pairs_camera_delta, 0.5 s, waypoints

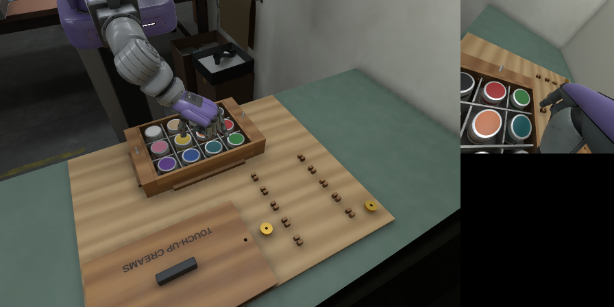R -62 -50 660, 0 65 76, 100 3 -3, 60, tips 15 -7 122, 15 101 119, 6 36 86, -9 31 78, -18 32 70. Base. Camera 1384, 0 -66 -75

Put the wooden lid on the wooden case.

position x=-11 y=+63 z=-54 rotation rx=-0.1 ry=+26.9 rz=+31.3 grip=+1 thumb thumb_x=+0 thumb_y=-1 thumb_z=+0 index index_x=+0 index_y=+0 index_z=+0 middle middle_x=+0 middle_y=+0 middle_z=+0 ring ring_x=+0 ring_y=+0 ring_z=-1 little little_x=+0 little_y=+0 little_z=+1 | base forward=+0 left=+0 turn_left=+0.0
